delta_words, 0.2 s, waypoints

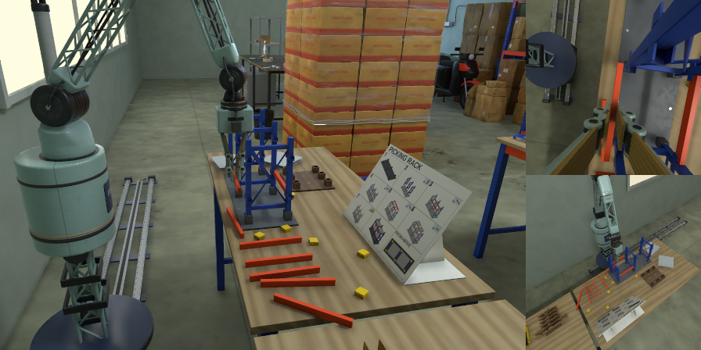R -93 509 1294, 0 100 0, 98 0 21, 11. Base. Camera 658, 0 37 93, 100 -1 0

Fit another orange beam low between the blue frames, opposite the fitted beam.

R right 12 down 1 away 3 tipaway 0 close 11 B500500500
